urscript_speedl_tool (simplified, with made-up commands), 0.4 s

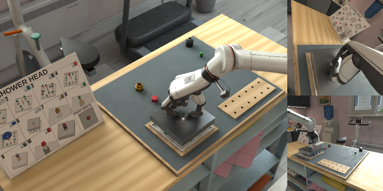R 142 1067 1004, 1 100 1, -100 1 6, 19, tips 24 38 154, 25 94 156, 9 64 89, -15 61 80, -31 59 72. Base. Camera 2008, 0 69 72, 100 0 0

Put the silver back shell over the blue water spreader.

speedl(in_tool([0.000, 0.000, 0.004, 0.00, 0.00, 0.00]), a=5)
rq_move(247)
set_thumb([0.000, 0.000, 0.000])
set_index([0.000, 0.000, 0.000])
set_middle([0.000, 0.000, 0.000])
set_ring([0.000, 0.000, 0.000])
set_little([0.000, 0.000, 0.000])
set_base([0.000, 0.000, 0.000])
